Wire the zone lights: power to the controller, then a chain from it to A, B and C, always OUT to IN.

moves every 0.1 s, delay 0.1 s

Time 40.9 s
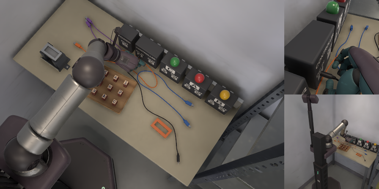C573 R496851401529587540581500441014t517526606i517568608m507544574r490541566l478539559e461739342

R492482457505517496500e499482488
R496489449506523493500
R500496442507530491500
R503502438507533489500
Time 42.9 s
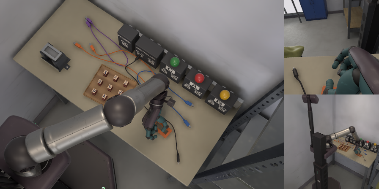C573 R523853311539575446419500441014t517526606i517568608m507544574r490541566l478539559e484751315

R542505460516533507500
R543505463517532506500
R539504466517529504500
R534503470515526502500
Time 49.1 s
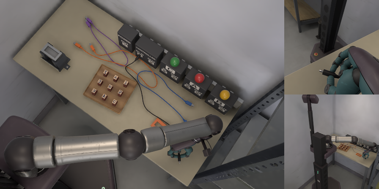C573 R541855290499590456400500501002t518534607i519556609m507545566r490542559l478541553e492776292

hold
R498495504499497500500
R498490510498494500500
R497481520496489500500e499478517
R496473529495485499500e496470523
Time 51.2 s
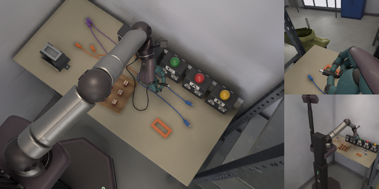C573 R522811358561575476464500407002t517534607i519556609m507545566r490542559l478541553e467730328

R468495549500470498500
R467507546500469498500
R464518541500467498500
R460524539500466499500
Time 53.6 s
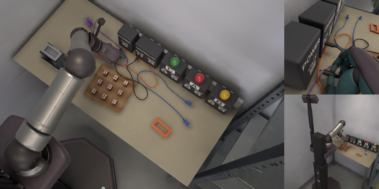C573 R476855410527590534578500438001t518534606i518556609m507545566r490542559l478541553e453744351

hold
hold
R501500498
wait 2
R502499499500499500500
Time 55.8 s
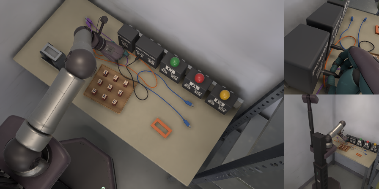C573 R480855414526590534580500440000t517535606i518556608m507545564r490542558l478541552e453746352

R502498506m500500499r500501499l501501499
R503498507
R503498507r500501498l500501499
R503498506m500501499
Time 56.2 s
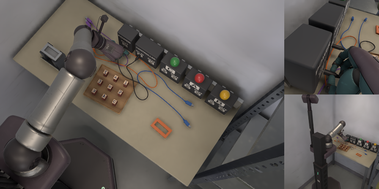C573 R480855415526590534580500440000t517536606i519556608m507545564r490543557l479542551e453747352

hold
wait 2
R503498506
R503497507
R504497509
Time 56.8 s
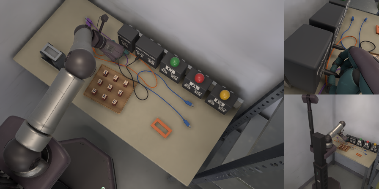C573 R480855415526590534580500439000t516536605i519556608m507545563r490543556l478542551e453747352

R504497511
R503497511
R503497511
hold
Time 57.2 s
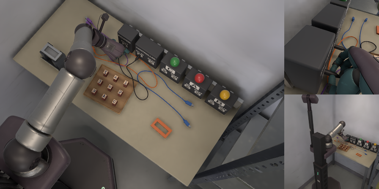C573 R480855416526590534579500439000t516536605i518557608m507545563r490543556l478542551e453748353

hold
hold
R503497510
R503497511
R503496512
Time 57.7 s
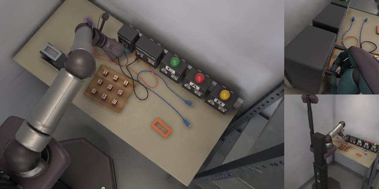C573 R481855417526590534579500439000t514537605i518557609m507545563r490543556l478542551e453748353

R503496512
hold
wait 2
R502497507
R501498503
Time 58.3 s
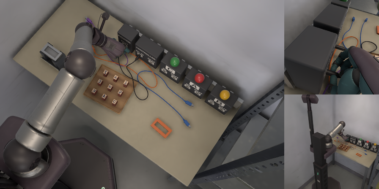C573 R481855417527590534579500439000t513537604i518557609m507545563r490543556l478542551e452749353

R501499499
R501500496
R500500496
hold
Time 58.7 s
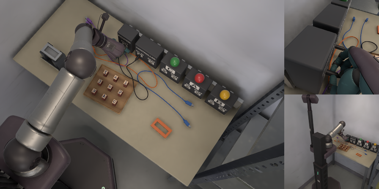C573 R481855417526590535580500439000t514537605i519557609m507545563r490543556l478542551e453748353

R501499498
R502499500t504517490i504481488
Rt501506497i501493497
Rt500499500i500501500
R502500500t500497500i500503500
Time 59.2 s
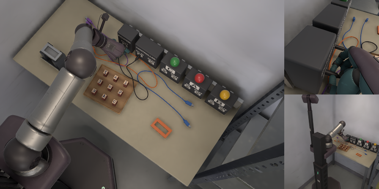C573 R481855416526590534580500440000t515536605i518557609m507545563r490543556l478542551e453747352

Rt501495500i500505499
Rt502490500i499511499m500499505r500498503l501498502
Rt503488501m500498507l501497504
Rt502495501i499505500m499498507r500498507l500499504
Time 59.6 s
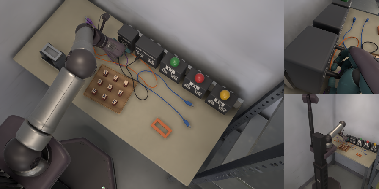C573 R481855417526590534580500440009t515530605i518563608m507545564r490543556l478541551e453748352

Rt501500501m499500506r500500504l500499503
Rm500500504r500499503
Rm500500503r500500502l500500502
Rt500501500l500500502
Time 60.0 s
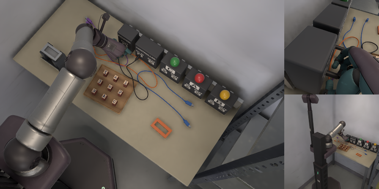C573 R481855417526590534580500440016t517525606i517568608m506544572r490541562l478539556e453747352

R500498498r500500502
R499497497r500500502l501500502
R497494495
R494487490
R492481486501500500500l500500501
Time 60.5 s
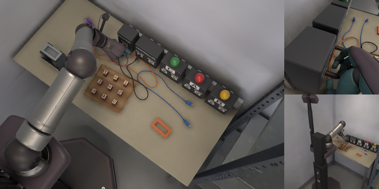C573 R481855416526590534580500440014t517526606i517568608m506543574r490541565l479539558e453747352

R492475479504501498500
R495474472507502496500
R504477464512504492500
R515482458515506490500
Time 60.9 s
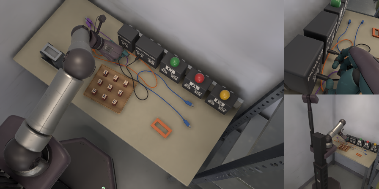C573 R479848411528588537579501439014t517526606i517568608m506543574r490541565l479539559e453739348

R525488452517508489500
R532491448517509490500e512485480
R537493443514510492500
R538494442511511495500
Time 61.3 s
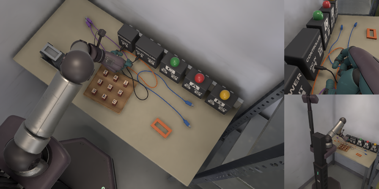C573 R486843397541577549575503433014t517526606i517568608m506543574r490541565l479539559e454731343

R536495445508511497500
R532496452507509498500
R525496463505507498500
R517497473503505498500
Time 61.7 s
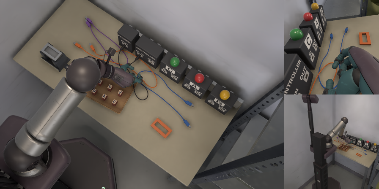C573 R498841380550569552567507426014t517526606i517568608m506543574r490541565l479539559e459727335

R510498484502503499500
hold
hold
hold
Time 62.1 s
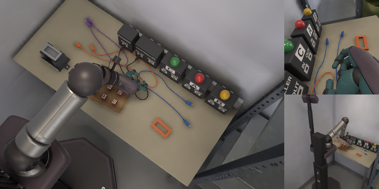C573 R503840373553567552564509423014t517526606i517568608m506543574r490541565l479539559e461726332

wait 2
Rt501497504i499503505
Rt501488514i498515515
Rt500474517i498529516
Rt500469512i499532508
Rt499474503i500520501
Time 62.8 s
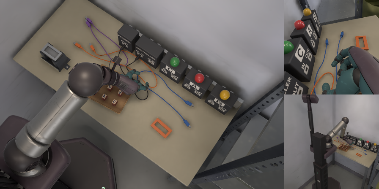C573 R503840373553567552564509423035t518514620i515584623m506543574r490541565l479539559e461726332

Rt498486499i501509499
Rt497494499
hold
hold
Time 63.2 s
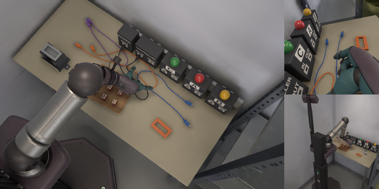C573 R503840373553567552564509423071t515488623i516605624m506543574r490541565l479539559e461726332

R503501496500503500500t500510501i499495501
R507502492499506500500t500511501i499488501
R515504486499512500500t500514501i499488501
R523505479498518500500t500512500i500491499
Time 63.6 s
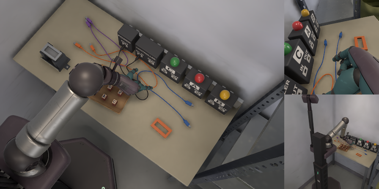C573 R504841372555567549561508421057t515498624i515595626m506543574r490541565l479539559e462726332

R531508472498525500500t500513500i500491499
R538509466498530500500t500513500i500489500
R542511463498533499500t500512500i500487500
R544511462498535499500t500510500i500488500
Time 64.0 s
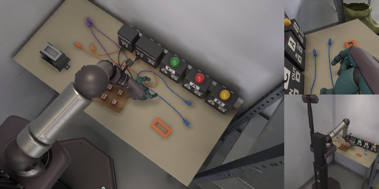C573 R515843363567568531537506407035t515513624i515583625m506543574r490541565l479539559e465730332

R545511462497535501500t500509500i500488500
R545510462497535503500t500508500i500495500e526536488
R545510463498534506500t500502500i500495500
R544509464499532510500t500503500i500496500
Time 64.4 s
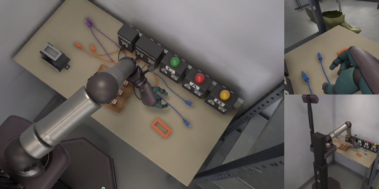C573 R530847350572569501498503400019t515524625i515571625m506543574r490541565l479539559e472740330

R542508465501530514500t501504499i501494499
R540507467503527517500t502517496i503483496m500500498r500500498l500500498
R535505471505524518500t501505499i501495499m500501500r500499500l501500500
R530504476506520516500t501511497i501489497m500500498r500500498l500500498
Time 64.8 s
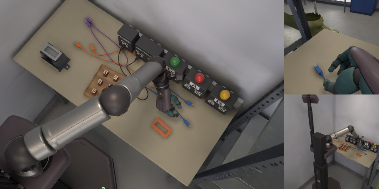C573 R543850338557579479465501406003t516533623i517559623m506543573r490541565l478539558e480752323

R522503482505515513500t499492502i498509502m500500502r500500502l500500501
R515502487504510509500t499492502
R508501492
hold
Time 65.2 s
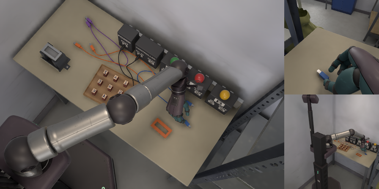C573 R550852332541588476450500413011t515528624i516565625m506543574r490540566l478539559e484763319

R501499498501501500500
hold
hold
R499499500
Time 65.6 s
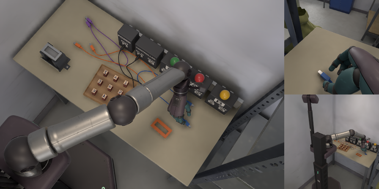C573 R551852332540588476449500414014t515526624i515567625m506543575r490540566l478539559e485765318

hold
hold
R498499501
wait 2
R498499500
hold
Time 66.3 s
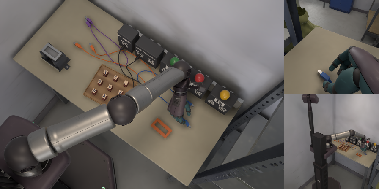C573 R550852332540588476449500414014t515526624i515567625m506543575r490540566l478539559e485765319

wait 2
R498502495504500497500t500506500i500497500
R496506491509500495500
R494509487513500492500i500496500
R493511486516500491500t500503500i500496500
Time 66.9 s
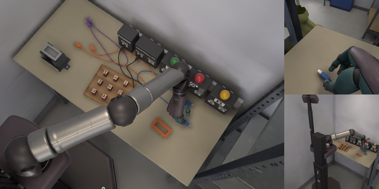C573 R550853331542588479449504414009t515530624i515565625m506543575r490540566l478539559e485762316

R492511486516500490500i500499500
R493511487516500491500t500506499i500495499m500500498r500500498l501500499
R494511491513500493500t500502500i500499500m500500499r500500499l501500500
R496511495510500495500t501505499i501495499m500500499r500500499l500500499
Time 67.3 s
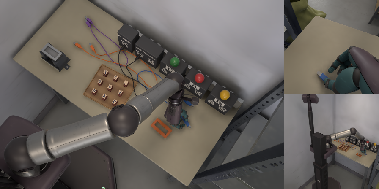C573 R549856328552585494450524417004t515534624i516562625m506543574r490540566l479539559e487752306

R497509498t500497501i500501501m500500501r500500501l500500501
R499507499502500499500t500497500
R500506501
R503505503t498498500
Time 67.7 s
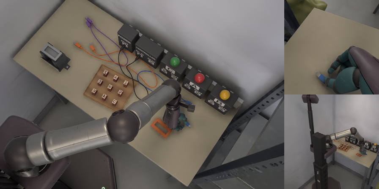C573 R548859327556583501452534419002t517534624i516560625m506543574r490540566l479539559e487750302

R505504504499500501500t497499500
R506504505498500502500t496500500
R505503505496500503500t495502500
R505503505495500503500t495503500
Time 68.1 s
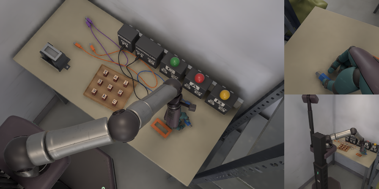C573 R550860328555583501452533419007t518530625i516561626m506543574r490540566l479539560e487752303

R505503506492499505500
R505503506490500506500t495504499
R505503506487500508500
R505501506486500509500t498504499
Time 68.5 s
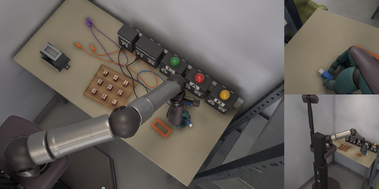C573 R552860330552585495451525417006t514531625i516560626m506543574r490540566l479539560e487757308

R505501506486500509500
R504501506487500508500t501503499
R504501505489500506500
R503500504492500504500t503504499i500496499
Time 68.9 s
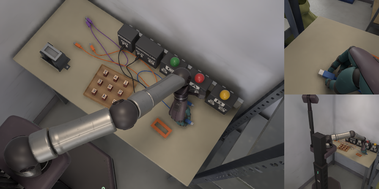C573 R553861331543588482449508414004t512534624i516562626m506543574r490540566l479539560e486770317

R502500503t503506499i501492498m500500499r500500499l500500499
Rt503509498i502487496m500500497r500500497l500500497
Rt502511497i502486496l501500497
R499499500t501510497i502488496m500500497r500500497
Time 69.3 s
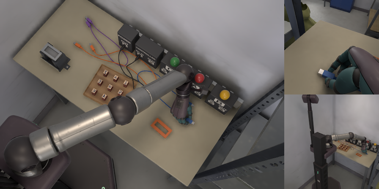C573 R554861332540588476449500414002t514535624i516561626m506544573r490540565l479539558e483778322

R499497500t501511497i502488496m500500497r500500497l501501498
R499496500t501509497i502490496m500500497l500500498
R499491500t500506498i500493498m500500497r500500497l500500498
R499487499t501505499i500495499m500500497r499500497l500500498
